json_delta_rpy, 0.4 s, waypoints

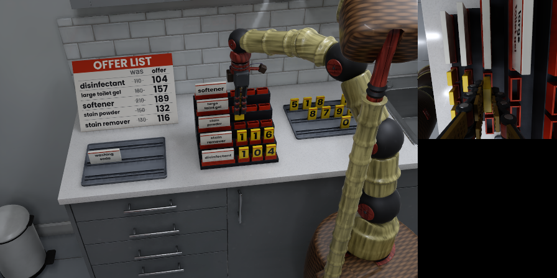R 615 139 201, 1 0 -100, 94 -34 1, 11. Base. Camera -540 814 1142, 70 -33 -63, -45 -89 -3

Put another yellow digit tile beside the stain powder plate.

{"arm": {"position": {"x": 0.1, "y": 0.0, "z": -2.9}, "rotation": {"roll": 0.3, "pitch": -0.2, "yaw": -0.2}, "grip": 0.00}, "base": {"forward": 0.0, "left": -0.2, "turn_left": 0.0}}
